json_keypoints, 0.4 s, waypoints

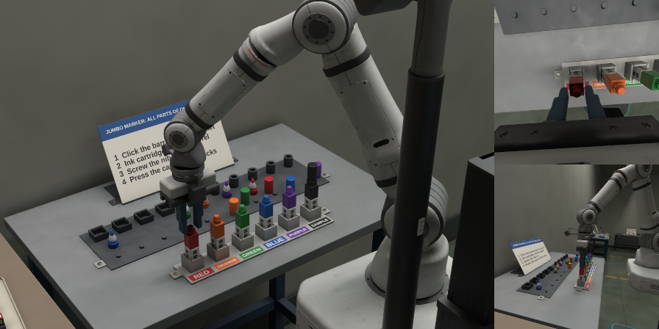R 409 299 113, 0 0 -100, 8 -100 0, 26. Base. Camera -820 907 1036, 74 -45 -49, -52 -85 -1
{"arm": {"points": [408.4, 299.2, 232.8, 406.9, 321.8, 112.7, 410.3, 276.4, 112.8]}, "base": [0.0, 0.0, 0.000]}

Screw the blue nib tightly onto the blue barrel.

{"arm": {"points": [427.6, 312.6, 277.6, 421.9, 334.5, 157.6, 433.7, 290.5, 157.7]}}
